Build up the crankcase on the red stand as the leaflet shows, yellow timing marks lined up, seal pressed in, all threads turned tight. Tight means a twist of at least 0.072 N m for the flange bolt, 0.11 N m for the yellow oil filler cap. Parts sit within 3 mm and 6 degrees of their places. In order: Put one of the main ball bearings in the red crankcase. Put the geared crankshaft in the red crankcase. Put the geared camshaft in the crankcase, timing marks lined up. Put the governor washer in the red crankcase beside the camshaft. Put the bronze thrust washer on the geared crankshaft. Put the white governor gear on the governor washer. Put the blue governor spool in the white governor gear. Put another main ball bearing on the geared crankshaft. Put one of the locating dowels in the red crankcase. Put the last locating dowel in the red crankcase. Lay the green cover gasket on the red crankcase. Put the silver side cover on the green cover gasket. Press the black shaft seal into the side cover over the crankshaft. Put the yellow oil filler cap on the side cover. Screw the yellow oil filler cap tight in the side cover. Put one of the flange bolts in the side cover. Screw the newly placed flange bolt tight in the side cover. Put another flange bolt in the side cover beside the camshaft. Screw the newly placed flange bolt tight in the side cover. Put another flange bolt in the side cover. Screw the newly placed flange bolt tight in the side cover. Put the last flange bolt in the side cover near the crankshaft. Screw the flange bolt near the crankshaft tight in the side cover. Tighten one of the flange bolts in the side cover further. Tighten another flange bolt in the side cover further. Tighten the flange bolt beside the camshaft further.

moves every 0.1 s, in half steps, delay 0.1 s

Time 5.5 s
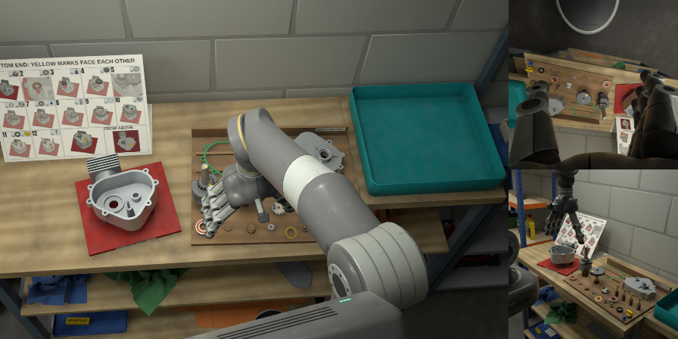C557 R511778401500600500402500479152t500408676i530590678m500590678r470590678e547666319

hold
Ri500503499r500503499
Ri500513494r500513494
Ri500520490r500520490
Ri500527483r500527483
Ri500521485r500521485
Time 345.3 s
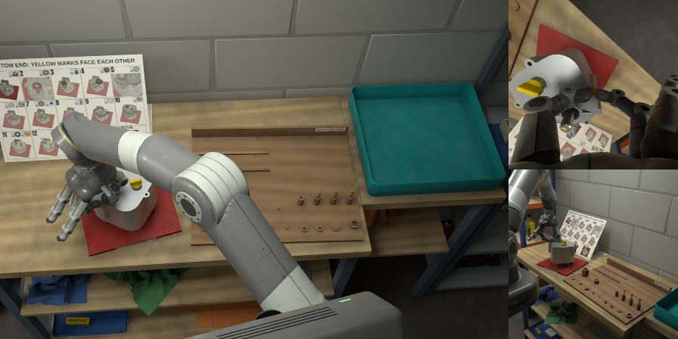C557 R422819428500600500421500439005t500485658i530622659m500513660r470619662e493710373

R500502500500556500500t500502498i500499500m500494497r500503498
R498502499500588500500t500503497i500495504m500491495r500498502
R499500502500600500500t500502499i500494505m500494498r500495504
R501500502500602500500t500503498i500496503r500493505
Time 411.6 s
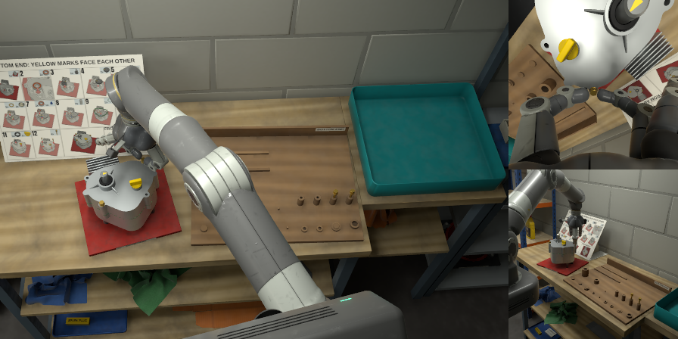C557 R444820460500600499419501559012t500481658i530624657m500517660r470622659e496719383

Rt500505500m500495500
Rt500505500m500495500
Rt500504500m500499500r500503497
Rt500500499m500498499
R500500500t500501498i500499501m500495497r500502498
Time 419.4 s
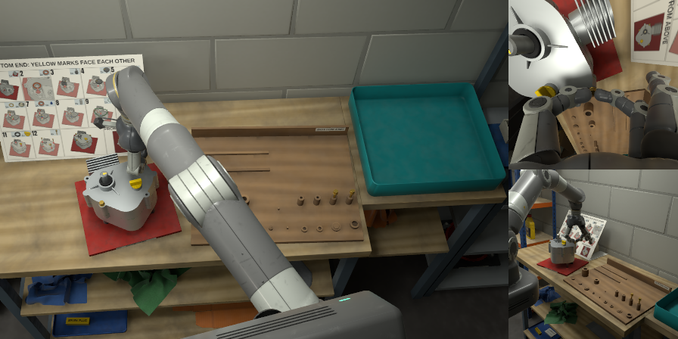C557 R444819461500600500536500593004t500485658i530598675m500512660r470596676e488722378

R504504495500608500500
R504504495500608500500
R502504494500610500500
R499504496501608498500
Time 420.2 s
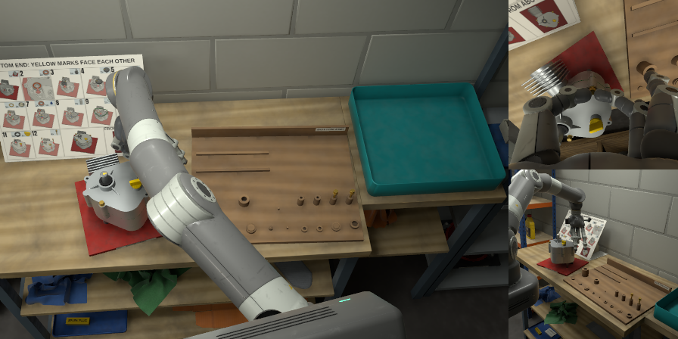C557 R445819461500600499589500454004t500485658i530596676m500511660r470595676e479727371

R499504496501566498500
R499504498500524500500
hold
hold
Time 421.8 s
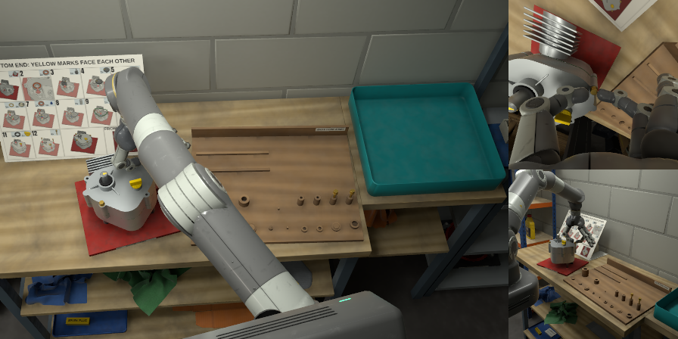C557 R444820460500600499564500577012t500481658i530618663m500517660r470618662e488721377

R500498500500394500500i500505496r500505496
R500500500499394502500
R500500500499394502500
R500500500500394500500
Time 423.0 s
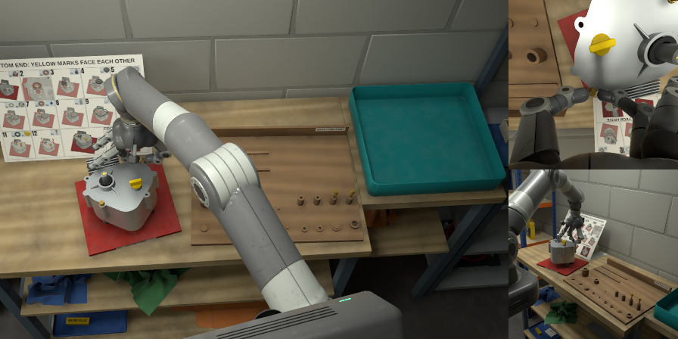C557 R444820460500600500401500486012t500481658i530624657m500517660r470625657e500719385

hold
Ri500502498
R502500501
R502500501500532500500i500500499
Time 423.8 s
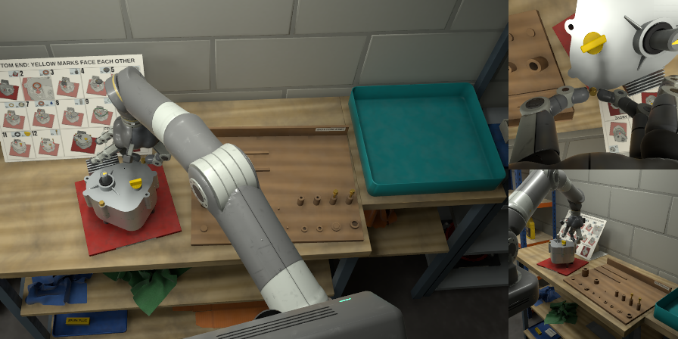C557 R444820460500600500407500536012t500481658i530621660m500517660r470625657e497719383

R500500500500528500500
hold
hold
R500498500t500502500i500502498m500498500
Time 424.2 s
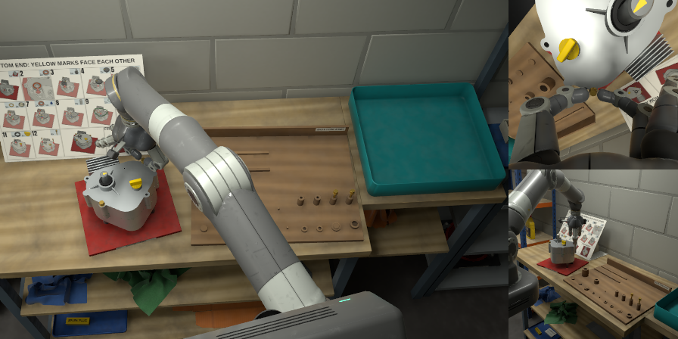C557 R444820460500600500417500556012t500481658i530623659m500517660r470625657e496719383

Rt500505500m500495500
Rt500505500m500495500
Rt500505500m500495500
Rt500499499m500499499
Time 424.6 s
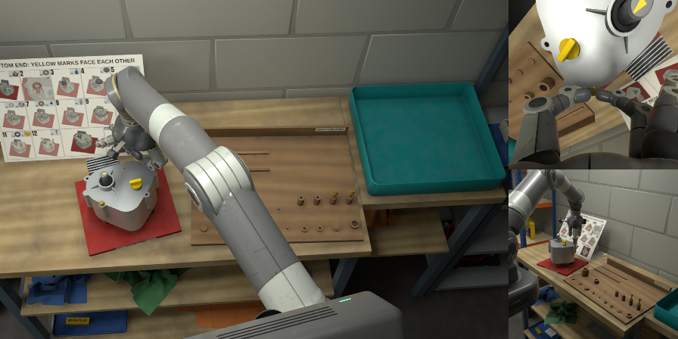C557 R444820460500600500417500556005t500485659i530622659m500513661r470625657e496719383

Rt500501498i500502498m500496497r500498501
Rt500502498i500499501m500494497r500495505
R500500500500502500500i500497502r500493506
R500500500500508500500i500496503r500492506
R502502501500538500500t500504498i500495504m500493497r500492506
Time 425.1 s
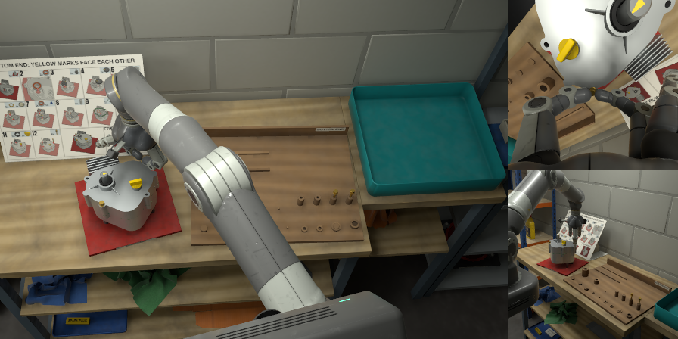C557 R444820461500600500419500558005t500485658i530618662m500513660r470617663e496719383

R502502499500578500500i500492506m500493496r500492506
R502502499500600500500i500492506m500494497r500492505
R502502499498604499500t500502499i500495503m500495498
R502502499500606500500
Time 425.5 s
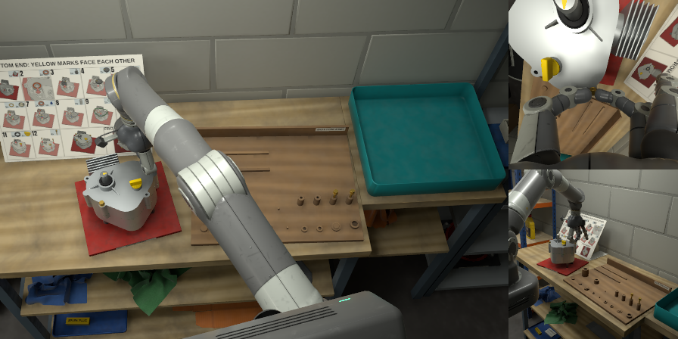C557 R444820461500600499474501597004t500485658i530610668m500513660r470607670e493720381

R502502499500606500500
R503502497500604500500i500497501
R503504497500604500500t500503498i500497502m500494497
R503504497498606499500i500496502m500493497r500498501
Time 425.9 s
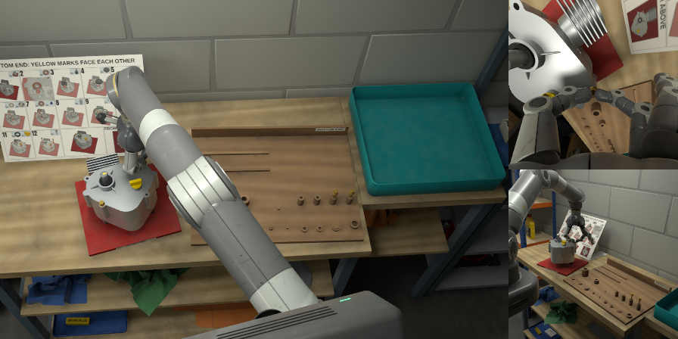C557 R444820461499600500552500585004t500485658i530607669m500512660r470607670e489721377

R501504496498606499500t500504498i500495503r500496502e472516482
R501502498501606498500i500494503m500492496r500494503
R501504496501604498500i500494504m500491496r500494504
R501504496500604500500t500505497i500494503r500494503
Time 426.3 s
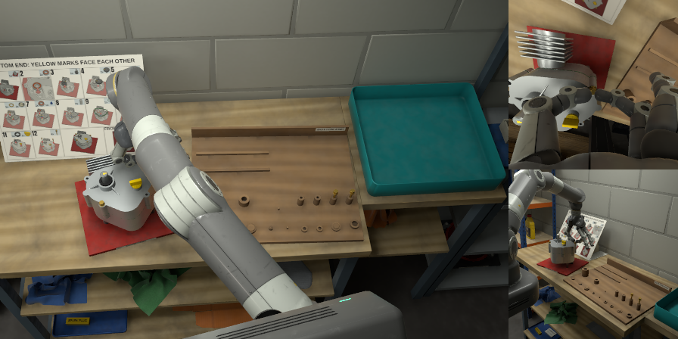C557 R445820461500600500598500521004t500485658i530601673m500512660r470601673e483724374

R501504498498606499500i500494503r500495503
R499504498498606499500
R499504498501604498500
R499504498501600498500i500498501m500492496r500498501
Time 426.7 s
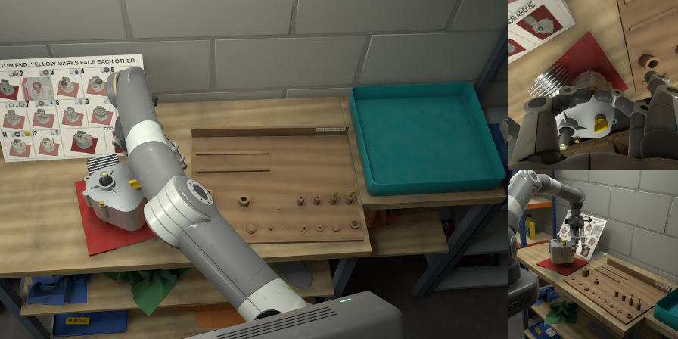C557 R444820461500600500583500444004t500485658i530596676m500512660r470597676e479727371

R499504498500564500500
R501504498500524500500
hold
hold
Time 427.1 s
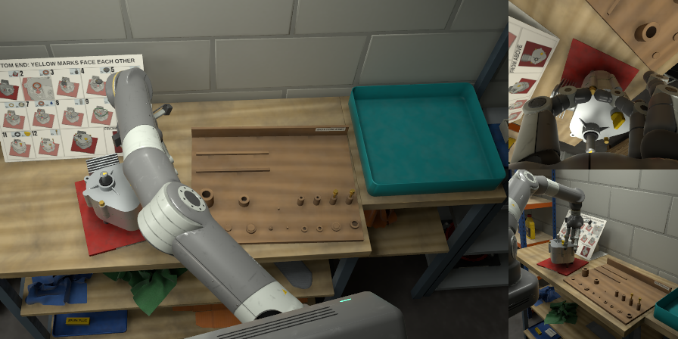C557 R444820460500600500563500422003t500485658i530595676m500512660r470595676e477729370

R501502498498492499500t500504498m500493497
R501500498498482499500t500502499m500497499
R501500498500448500500t500499500i500502499m500501500r500502499
R501500498500414500500t500498500m500503500
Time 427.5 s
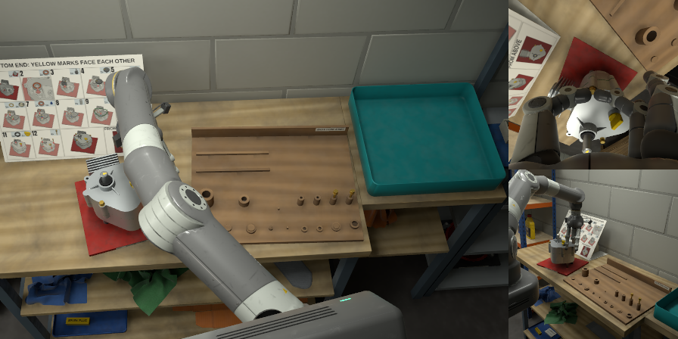C557 R444820460500600500577499436003t500484658i530595676m500511660r470596676e478728371

R500500500499402502500t500496500m500505500
R501502502499400502500
R499500502500400500500t500498500i500514492r500514492
R500498500500406500500i500519489r500517490
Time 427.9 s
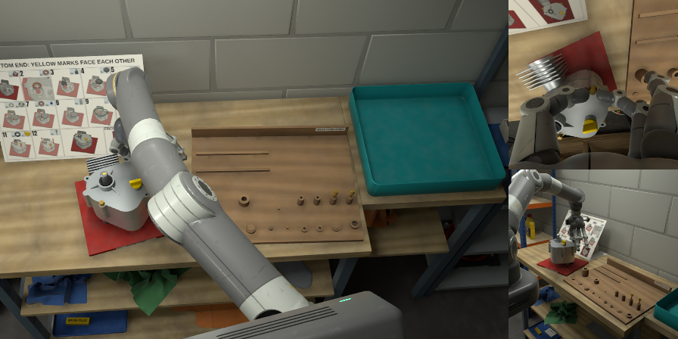C557 R444820460500600499600500508011t500481658i530600674m500516660r470600674e483724374

R500498500499442502500i500520488m500501500r500516490
R500500500499482502500i500514490r500514490
Ri500509493r500511491
Ri500506495r500508494
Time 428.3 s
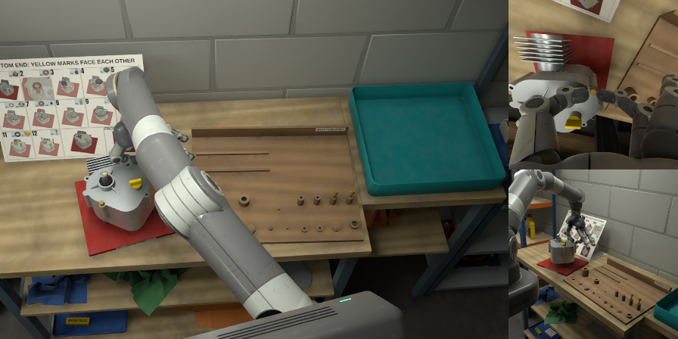C557 R444820460500600499594500534012t500481658i530621660m500517660r470620661e484723375

R500500500500498500500t500504500m500496500
R502498501500484500500t500505500m500495500r500502498
R502498501500472500500t500505500m500495500
R500500500500482500500t500504500m500500499
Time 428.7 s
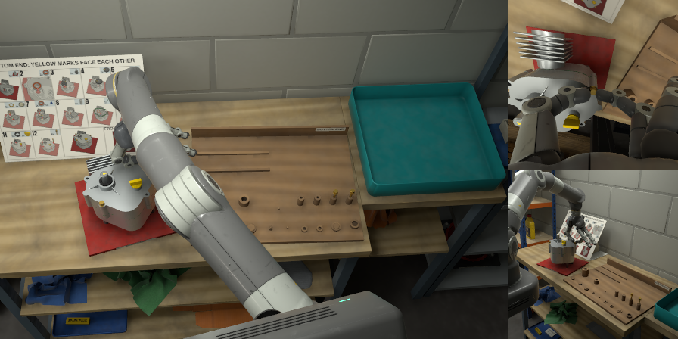C557 R445820461500600499590500544005t500485658i530624657m500513660r470624657e485723375

R500500500500504500500t500499500m500499500
R500502500500538500500t500501499i500499500m500496498r500498502
R500502500500566500500t500502498i500496504m500493497r500495505
R500500500500576500500i500494505m500495498r500493506
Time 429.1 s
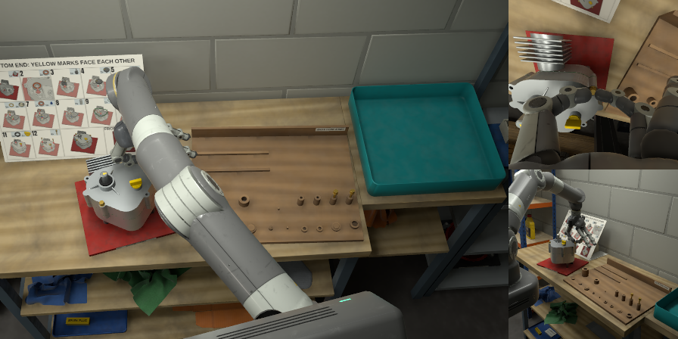C557 R444820461500600499598500520004t500485658i530622659m500512660r470623659e484724374

R500500500500578500500i500492506r500492506
R501500498500580500500i500493505e476516487
R501502498501574498500i500493505m500494497r500493505
R500502500501544498500t500504498i500492505m500494497r500492505
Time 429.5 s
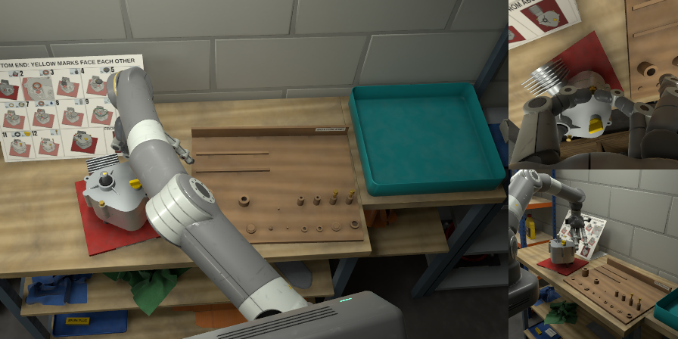C557 R445820460500600500592500461003t500485658i530614666m500511660r470614665e480727371

Ri500492505m500493497r500492505
R500500500500500500500i500492505m500492496r500492505
Rt500505498i500492505m500491496r500492504
Rt500504498i500495503m500493497r500495503
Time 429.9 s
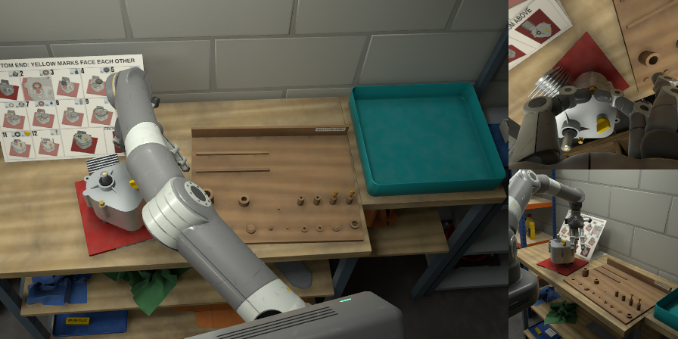C557 R444820460500600500590500456003t500485658i530604672m500512660r470604672e479727371

R500500500500494500500t500501499i500501499m500498499r500502499
R500498500500490500500t500499500i500505497m500501500r500506497
R500492500500490500500t500498500m500502500
R500484500500494500500t500496500m500504500
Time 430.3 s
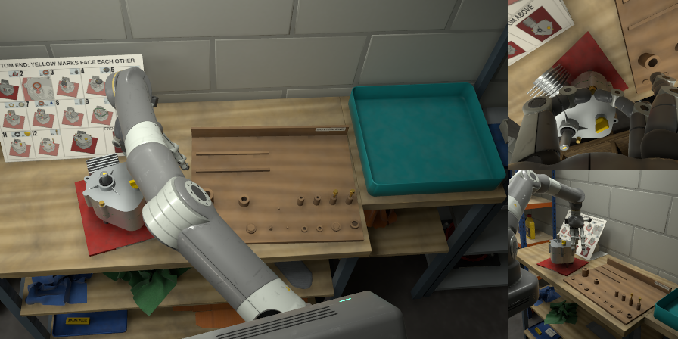C557 R444819460500600500592500461005t500484658i530606671m500512660r470607670e480726371

Rt500496500i500507495m500505500r500506496
R500494500i500512492m500504500r500511492
Ri500513491r500513491
Ri500510492r500511492
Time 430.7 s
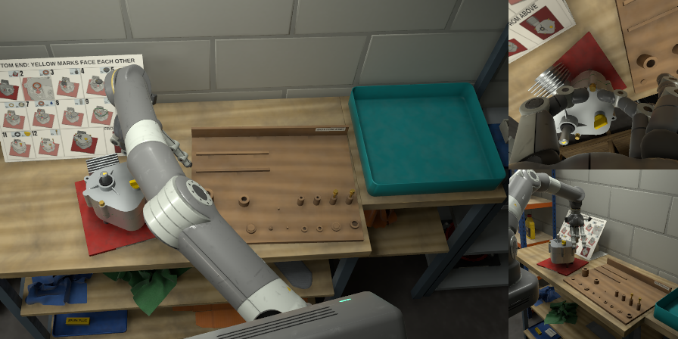C557 R444817460500600500592500462013t500481658i530617663m500517660r470617663e480726371

R502498499500498500500i500507494r500506495
R508482500500496500500r500503497
R521468499500494500500i500503498r500502498
R552472498500484500500r500505496
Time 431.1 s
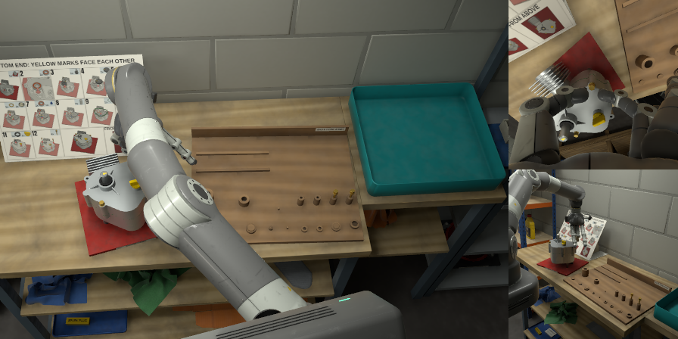C557 R446814460500600500593500464014t500480658i530624657m500517660r470621660e481723371

R585486494500472500500
R607494494500466500500r500502498
R618496493498462499500
R622498494498460499500
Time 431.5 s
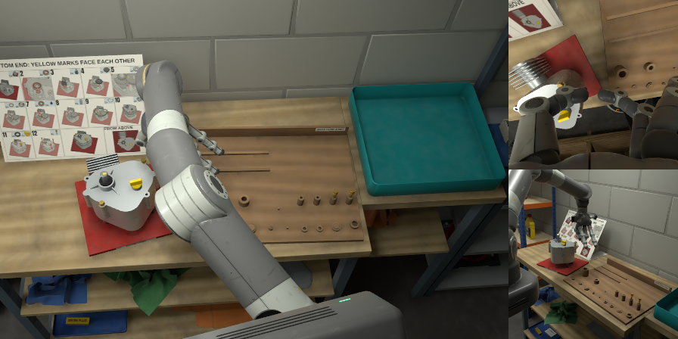C557 R469812459500600500599500489014t500480658i530625657m500517660r470624657e489709369

R622500494500460500500
R622500492500460500500
R622498492499460498500
R622498494499462498500
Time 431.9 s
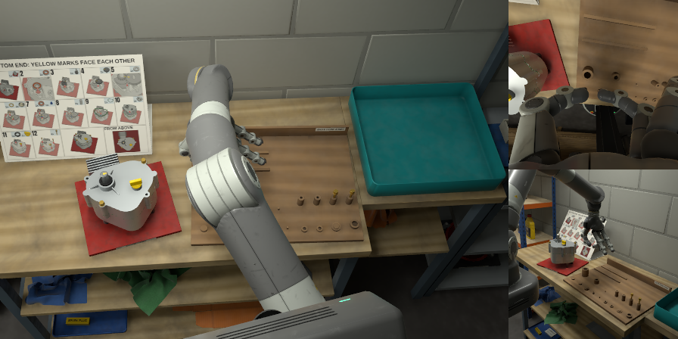C557 R496812458500600500598500521014t500480658i530625657m500517660r470624657e502699370

R622500494500462500500
R622500494500460500500
R624500492500460500500
R622500492498460499500
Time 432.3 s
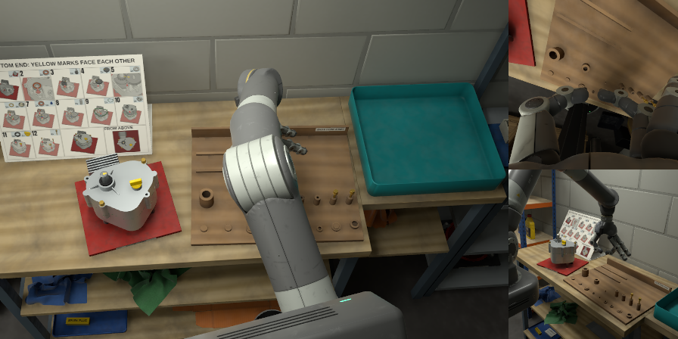C557 R523812456499600500587501550014t500480658i530625657m500517660r470624657e517692372

R622500494501462498500
R622500494501462498500
R622500492500460500500
R620506493500460500500
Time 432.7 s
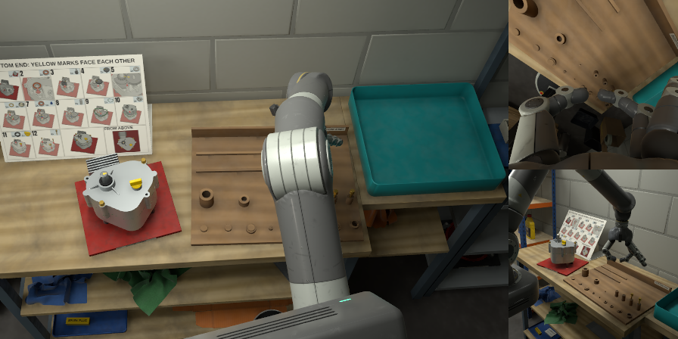C557 R550812455499600500567500574014t500480658i530625657m500517660r470624657e531689374

R618520495500462500500
R597550495500470500500
R571578497500478500500
R538586498501488498500
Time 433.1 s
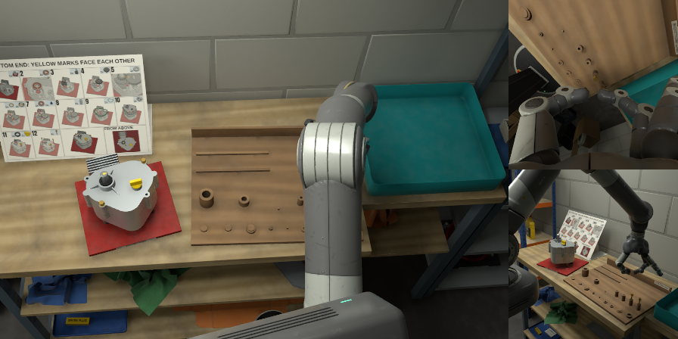C557 R572823454499600499548501588014t500480658i530625657m500517660r470624657e543693382

R513580497501496498500e502538538
R501562498
R498542499
R500522500
